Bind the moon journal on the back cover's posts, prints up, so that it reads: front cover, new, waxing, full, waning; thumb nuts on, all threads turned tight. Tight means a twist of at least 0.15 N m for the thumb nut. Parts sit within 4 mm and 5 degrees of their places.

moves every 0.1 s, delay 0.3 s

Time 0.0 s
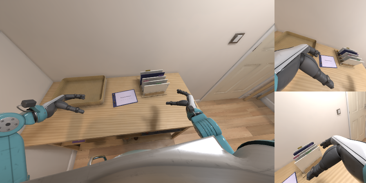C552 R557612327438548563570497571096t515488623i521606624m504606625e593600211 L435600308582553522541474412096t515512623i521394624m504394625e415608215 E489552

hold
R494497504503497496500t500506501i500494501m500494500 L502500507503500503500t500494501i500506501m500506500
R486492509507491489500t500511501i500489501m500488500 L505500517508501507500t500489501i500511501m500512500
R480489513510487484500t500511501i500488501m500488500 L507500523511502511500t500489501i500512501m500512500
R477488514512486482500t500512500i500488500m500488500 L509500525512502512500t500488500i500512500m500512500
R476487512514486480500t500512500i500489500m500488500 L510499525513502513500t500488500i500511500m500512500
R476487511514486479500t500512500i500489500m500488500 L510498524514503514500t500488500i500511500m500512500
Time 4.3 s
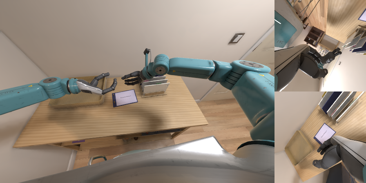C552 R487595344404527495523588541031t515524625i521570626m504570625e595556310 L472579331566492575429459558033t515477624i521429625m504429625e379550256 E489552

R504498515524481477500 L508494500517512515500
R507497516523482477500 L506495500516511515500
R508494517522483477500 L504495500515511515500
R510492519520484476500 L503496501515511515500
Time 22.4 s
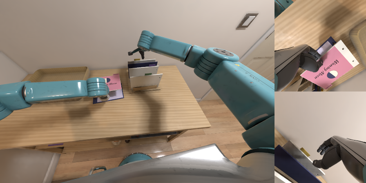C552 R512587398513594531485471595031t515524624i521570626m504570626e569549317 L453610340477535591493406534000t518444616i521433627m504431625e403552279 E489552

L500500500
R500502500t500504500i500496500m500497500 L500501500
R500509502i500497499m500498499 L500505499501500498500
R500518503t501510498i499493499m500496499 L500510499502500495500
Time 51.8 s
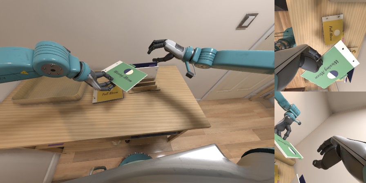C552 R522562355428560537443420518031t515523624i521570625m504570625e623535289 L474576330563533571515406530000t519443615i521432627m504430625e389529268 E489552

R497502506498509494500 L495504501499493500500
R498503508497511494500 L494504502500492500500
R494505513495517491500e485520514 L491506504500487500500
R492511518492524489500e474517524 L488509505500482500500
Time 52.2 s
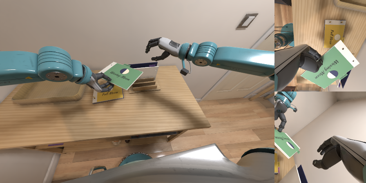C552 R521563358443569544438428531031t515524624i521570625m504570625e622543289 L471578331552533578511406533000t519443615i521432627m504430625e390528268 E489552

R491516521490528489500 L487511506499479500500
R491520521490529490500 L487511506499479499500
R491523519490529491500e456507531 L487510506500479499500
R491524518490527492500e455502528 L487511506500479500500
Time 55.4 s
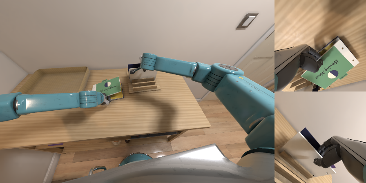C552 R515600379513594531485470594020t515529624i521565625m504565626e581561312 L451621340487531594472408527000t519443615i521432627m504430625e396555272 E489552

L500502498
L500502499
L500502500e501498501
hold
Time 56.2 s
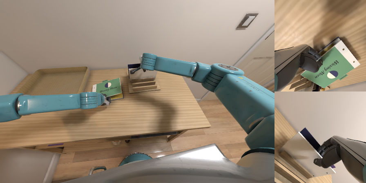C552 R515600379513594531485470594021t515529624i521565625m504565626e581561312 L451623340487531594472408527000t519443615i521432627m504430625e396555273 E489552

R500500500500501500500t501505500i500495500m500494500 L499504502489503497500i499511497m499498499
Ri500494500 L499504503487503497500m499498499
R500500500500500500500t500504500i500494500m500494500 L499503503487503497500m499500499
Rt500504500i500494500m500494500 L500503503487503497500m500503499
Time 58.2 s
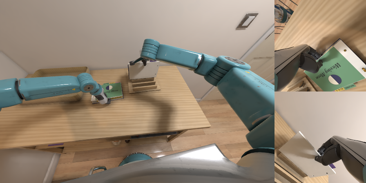C552 R515587377514596526485476596000t516539624i521553625m505554625e581555314 L451628341499565576469427562002t517444614i521429627m505425626e400548277 E489552

R501451493500498500500e500479502 L503496486t499519506i500498499m500499500
R501455492501495500500 L503490487t500510503i500502500m500503500
R502465490503490501500 L503481487500501500500t500506502i500503501m500505501
R502475489504485502500 L504473488501502500500m500506500e492483495
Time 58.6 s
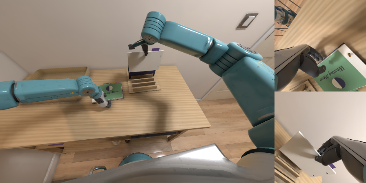C552 R516570375514596525485477596000t516539624i521553625m505554625e581545316 L452628336499565576469428562029t516466621i521426625m504419625e398548276 E489552

R502487488505480502500 L506472490503508499500m500505500e491484493
R502496487506476503500 L507476492505514499500i500501500m500505500e490486491
R502501484508474505500 L508478494507518499500m500505500
R503502482509473507500 L509479494509520500500
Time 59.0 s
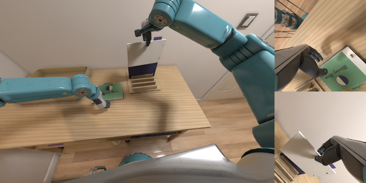C552 R516555371508595530472473592000t516539624i521553625m505554625e586539314 L453620330501564576470427562036t515476624i521428626m504423626e395543274 E489552

R504503481510474509500 L510478495509522500500
R503504481511475512500 L510478495508522499500
R503506480511475515500 L509478495508522499500
R504506481510477515500 L508479495508520499500
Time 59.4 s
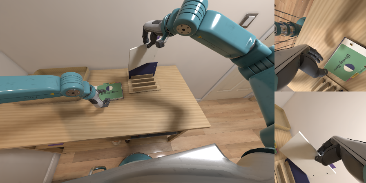C552 R516554364486590542440459569000t516539624i521553625m505554625e601544307 L458609327524555580487420559033t515477624i521429626m504429626e390539270 E489552

R503504487507484512500 L506484497506514499500
R502502493503492508500 L503492499504508500500e498494497
R500502497501495505500 L502496500502505500500
R500503496502495504500 L502495499502504500500
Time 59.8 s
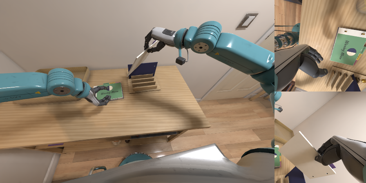C552 R517555356455577545432438539000t516539624i521553625m505554625e616550295 L463599325548546575503414551033t515477624i521429626m504429625e386536265 E489552

R500502496502495504500e505493496 L502495499502504500500
R497501494502495504500e505478498 L502495499501504499500
R499501496501496504500e505466498 L502496499501505499500
R501501496501496504500e503463498 L501495500502505500500e499499500
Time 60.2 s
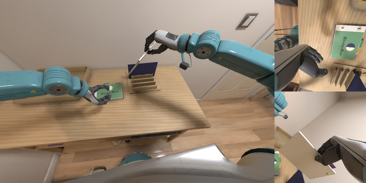C552 R516556354445572543434432531000t516539624i521553625m505554625e620550291 L464597324554543573507412547033t515477624i521429626m504429625e386534264 E489552

R501502496501496504500e501479497 L502495499502504500500e499498498
R504503497502495506500e500472499 L503494499502506500500
R505505492504489512500e497473501 L506487498505512500500
R505506485505483519500e497492502 L508479497508518499500
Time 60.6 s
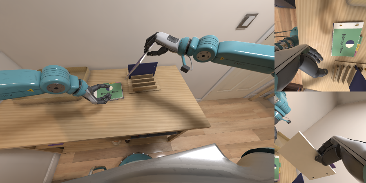C552 R516556352439568541436427525000t516539624i521553625m505554625e622539290 L465595324559541570509411545033t515477624i521429626m504429625e385533263 E489552

R503510481504481521500e496517507 L510476496509521499500
R502513482502482522500e493528511 L510477497508522499500
R501512485501483522500 L510477498508522499500
R501510485500484522500 L510476497509522499500
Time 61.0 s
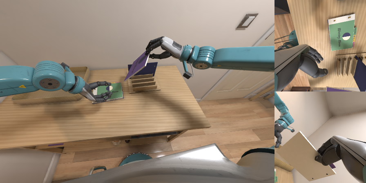C552 R517558348420551532450414510000t516539624i521553625m505554625e621532290 L468588323572535560517408534033t515477624i521429626m504429625e384532262 E489552

R501509486500486521500 L511476496509522499500
R501510487499487519500 L510478497508520499500
R500509490499489517500 L506487498505512499500
R499507491498490515500
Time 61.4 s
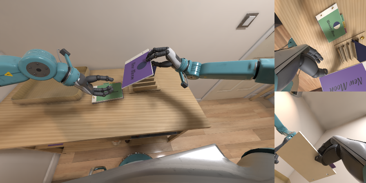C552 R517560341404526513474403501000t516539624i521553625m505554625e617541295 L473578321587529541523405519033t515477624i521429626m504429625e383530260 E489552

R499506492498492513500 L500499500
R499505493498494510500
R499503497499497506500
R500500499
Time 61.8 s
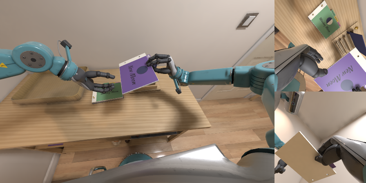C552 R517563335400499494501400501000t516539624i521553625m505554625e609550301 L476572319593526526525403507033t515477624i521429626m504429625e384531261 E489552

hold
hold
L510497503498501502500t500501500i500499500m500499500
L519493506496502503500
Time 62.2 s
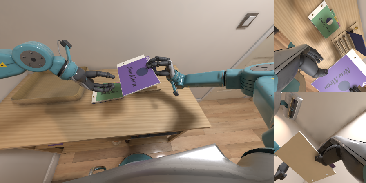C552 R517564333401492491508400502000t516539624i521553625m505554625e606554303 L476572319593525526525403507033t515477624i521429626m504429625e384531261 E489552

L522492507
L518495505
L516496504
Rt503519493m500493497 L515496504
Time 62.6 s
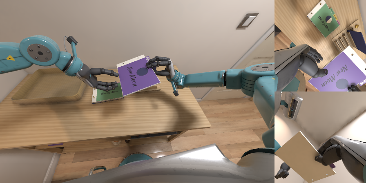C552 R517564333401492491508400502000t516539624i521553625m505554625e606554303 L481570321593529523527404510034t515478624i521428626m504429626e387529265 E489552

L509497503
L503499501
hold
hold
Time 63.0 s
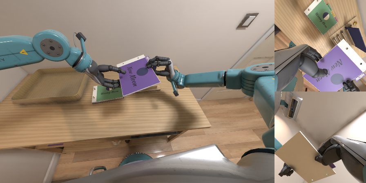C552 R517564333401492491508400502000t516539624i521553625m504554626e606554303 L488569323593529523527404510035t515478624i521428626m504428626e392527270 E489552

Lt501492500i500507500
Lt501485499i501506501
Lt503476494i500506501
Lt504476492i500508500
Lt504477491
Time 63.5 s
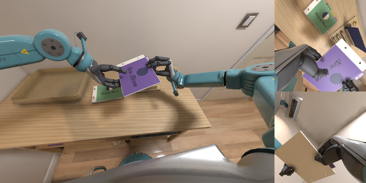C552 R517564333401492491508400502000t516539624i521553625m504554626e606554303 L488569323593529524527404510033t515477625i521429626m504428626e393527271 E489552

Lt503482492i500505499
Lt503482491i499508498
Lt503480487i499509497
Lt503479485
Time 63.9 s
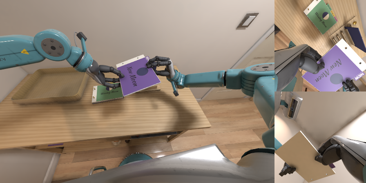C552 R517564333401492491508400502000t516539624i521553625m504554626e606554303 L488569323593529524527404510005t519452619i521436627m504428626e393527271 E489552

hold
Lt503483488
Rm500491495 Lt502486490i499513497
Rt503514495i499491497m500493497
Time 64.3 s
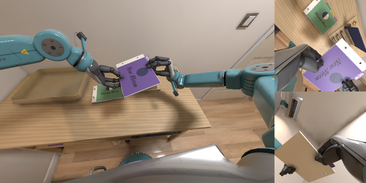C552 R517564333401492491508400502000t516539624i521553625m504554626e606554303 L488568323593528524527404510000t519445616i521433627m504428626e393527271 E489552

Rt501505499i500497499m500498499
R500500500499500500500t500499500i500501500m501501500
Rt500499500i500501500m501501500
R502499501t500499500i500502500m500502500
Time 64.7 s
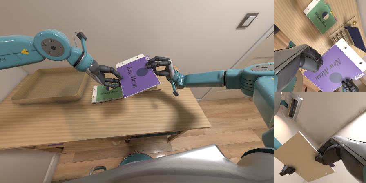C552 R517564333401492491508400502000t515539624i521553625m503555626e606554303 L488568323593528524527404510000t519443615i521432627m504428626e393527271 E489552

R511497503t500499500i500503500m500503500
R520495506501500499500t500496499i500507500m500507499
R522494509501502496500t500489499i500512500m500511499
R517493512501505492500t501485499i500513500m500512499e514484492 L499500500500499500500
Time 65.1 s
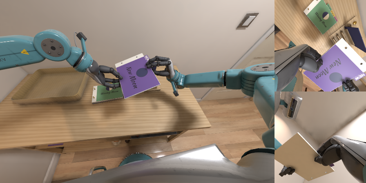C552 R517564333401492491508400503005t515535625i521554625m504556627e606554303 L488569323593529524527404510000t519443614i521432627m504428626e393527271 E489552

R509494516501508485500t500490500m500508500 L495503502499492500500
R502494519502510480500t500497500 L489506504499484500500e494492492
R497494521502513476500 L487507504499481499500e494490491
R494494523502516474500t500502500 L487508504498480499500
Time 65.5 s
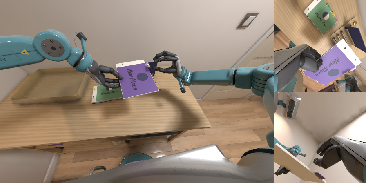C552 R525562337400498494502400501025t515526624i521565625m504566625e611550300 L488569323593529524527404510000t518442614i521431627m504427626e393527271 E489552

R493496524501518474500 L487509505498480499500
R492496524499519475500 L487508505499480499500
R490496524497522477500 L487508505499480499500
R490497524496523480500 L488507505498481499500
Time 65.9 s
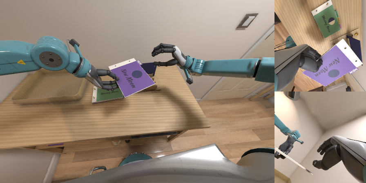C552 R525561347406530513469405501032t515523624i521570625m504570626e617540295 L482572325584529546523404519000t518442614i521431627m504427626e391524268 E489552

R493499518496519486500 L491506504498485500500
R496500513497514491500 L494504503499490500500
R496502509497511493500 L495503502500492500500
R495502508497509493500 L495503502500492499500
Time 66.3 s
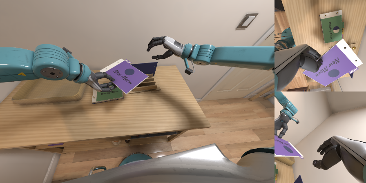C552 R522561359428560536443420518032t515523624i521570625m504570626e620533292 L476576329568529568515405526000t518442614i521431627m504427626e390523267 E489552

R495502509497510493500 L495504502499492499500
R494506514496516491500 L493505503499489500500
R493512522493523489500 L491507504499484500500e505500505
R492515526491528489500 L489508506499481499500e506499506
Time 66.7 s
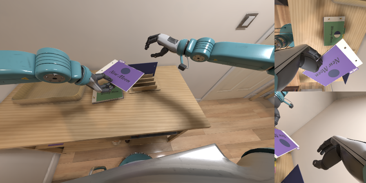C552 R520562363444570545438429532032t515523624i521570625m504570626e620538293 L473577330558530576511405529000t518442614i521431627m504427626e390524267 E489552

R490518526490529490500 L488508506499480499500e506502507
R490521525490529491500e457505529 L488508506498480499500
R491522524490527492500e453500528 L489508507498480499500
R492522522491525493500e455500523 L489509507499481500500
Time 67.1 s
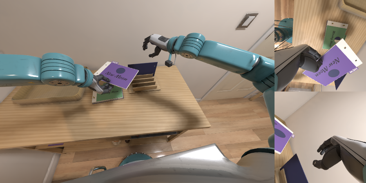C552 R518567372469581550441443557032t515523624i521570625m504570626e611550300 L469580332541531586504405532000t518442614i521431627m504427626e392524269 E489552

R492522520492523494500 L489510506499481500500
R493521518493520495500 L489512507499483499500
R494520515494518497500 L489517506499485499500
R496514510496512498500 L489524506499487500500
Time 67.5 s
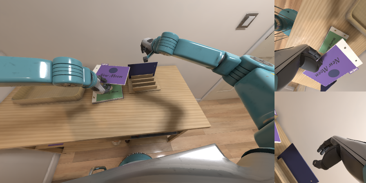C552 R516577381498591542464460584032t515523624i521570625m504570626e593552311 L463584335515533593493406534000t518442614i521431627m504427626e395526273 E489552

L490529505499490500500
L492532505500493500500e504517505
L493532504500495500500e504517504
L494529503500496500500e503517503
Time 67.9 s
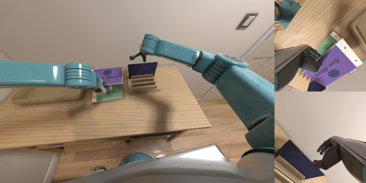C552 R514585387512594532485470594032t515523624i521570625m504570626e578553315 L457592338493534594485407533000t518442614i521431627m504427626e398531276 E489552

L495525502e503515502
L498516501500499500500
hold
hold
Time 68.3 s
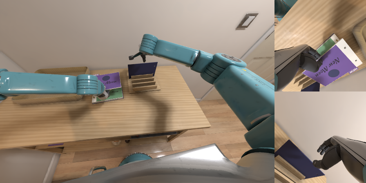C552 R514585387513594532485470594032t515523624i521570625m504570626e577553315 L454605340485535593482407532000t518442614i521431627m504427626e400539278 E489552

hold
hold
L498503500501500496500
L497506500503500492500
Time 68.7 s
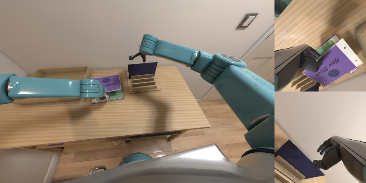C552 R514585387512594532485470594032t515523624i521570625m504570626e577553315 L453609340484535592481407532000t518442614i521431627m504427626e400541279 E489552

L496507499503501490500
L497506499503501490500
L497507499503501491500
L497506500503501491500
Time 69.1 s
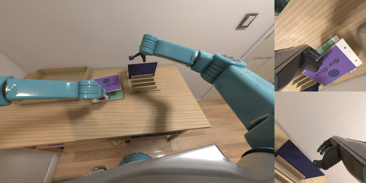C552 R514586387512594532485470594032t515523624i521570625m504570626e577553315 L453610340485535593478408531000t518442614i521431627m504427626e398543276 E489552

L498504500
hold
hold
R500510502t500501500i500498500m500497499 L500504500500501500500
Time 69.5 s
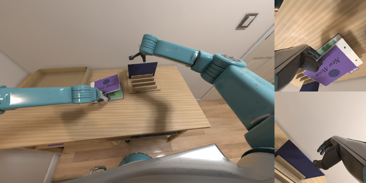C552 R514585387512594532485470594032t515523624i521570625m504570626e577553315 L452613340492532594464411527000t518442614i521431627m504427626e392547271 E489552

R499519503500501500500t500504500i500496500m500495499 L500508500
R499522503i500496500m500495500 L500509500501501499500
R499521503i500497500 L500508501501502499500e500503500
R500521502t500500501i500501500m500501500 L500508500e501502501
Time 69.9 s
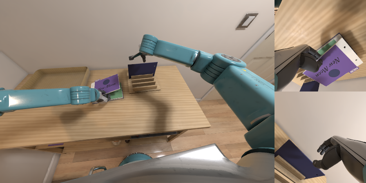C552 R514587388512594532485470594031t515523624i521569625m504570625e577554315 L452614340493532595462411527000t518442614i521431627m504427626e392548270 E489552

R500519502t500504499i500497499m500499499 L500507500
R500511502t500501500i500499500m500499500 L501505500
R500504500t500504499i500498500 L501504500
Rt501510498i500494499m500497499 L500503501
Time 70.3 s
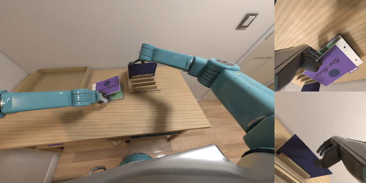C552 R514596389513594532486470594024t515527624i521566625m504565625e576558314 L452618340495531595462412527000t518442614i521431627m504427626e392550270 E489552

Rt500500501i500500501m500501500 L499502501
Rt500502500i500498500m500499500 L499502500
Rt499495502i500503501m500502501 L499502499
Ri500502500 L500502498
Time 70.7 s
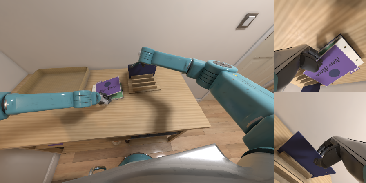C552 R514599389513594532486470594018t516531623i521563625m504564625e575559314 L452620340495531595462412527000t518442614i521431627m504427626e392551270 E489552

Rm500501500 L501502498
Rt500499500 L501502499
R500500500 L500502500m500503499
Lm499505498
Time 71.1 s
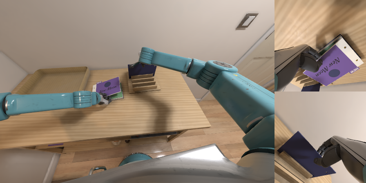C552 R514599389513594532486470594019t515530625i521564625m504565625e575559314 L452621340495531595462412527000t518442614i521431627m504427626e392552270 E489552

Lm499507498
Lm499508497
Lm500509497
Rt500504500i500497500m500498500 L500500501500500500500m501509497
